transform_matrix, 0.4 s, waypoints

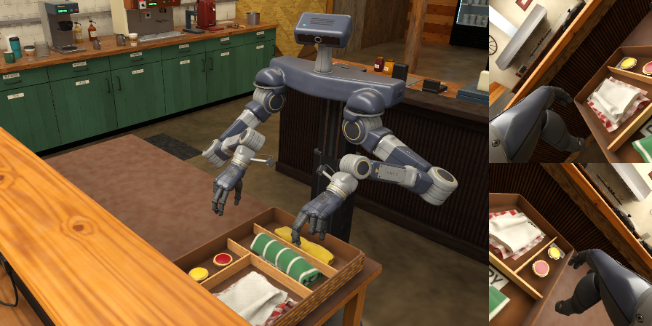R 488 -15 188, 12 -5 -99, 98 14 11, 77, tips 15 0 124, 24 93 126, 6 93 125, -10 41 65, -21 39 60. L 491 323 238, 25 8 -96, -95 23 -23, 77, tips 15 0 124, 23 -93 125, 6 -93 125, -10 -40 66, -22 -39 60. Base. Camera 1328 908 964, -63 -64 -44, -71 70 0
right matrix: -0.131 0.984 0.117 0.488 0.989 0.137 -0.047 -0.015 -0.063 0.110 -0.992 0.188; gripper: 0.077; thumb: 0.015 0.000 0.124; index: 0.024 0.093 0.126; middle: 0.006 0.093 0.125; ring: -0.010 0.041 0.065; little: -0.021 0.039 0.060
left matrix: -0.202 -0.946 0.255 0.491 -0.970 0.228 0.080 0.323 -0.134 -0.231 -0.964 0.238; gripper: 0.077; thumb: 0.015 0.000 0.124; index: 0.023 -0.093 0.125; middle: 0.006 -0.093 0.125; ring: -0.010 -0.040 0.066; little: -0.022 -0.039 0.060
base: 0.000 0.000 0.000

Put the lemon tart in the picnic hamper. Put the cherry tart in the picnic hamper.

right matrix: -0.232 0.955 0.186 0.440 0.969 0.244 -0.044 -0.044 -0.087 0.170 -0.982 0.231; gripper: 0.078; little: -0.021 0.039 0.059
left matrix: -0.236 -0.942 0.237 0.443 -0.962 0.261 0.079 0.333 -0.137 -0.209 -0.968 0.261; gripper: 0.078; little: -0.021 -0.039 0.060
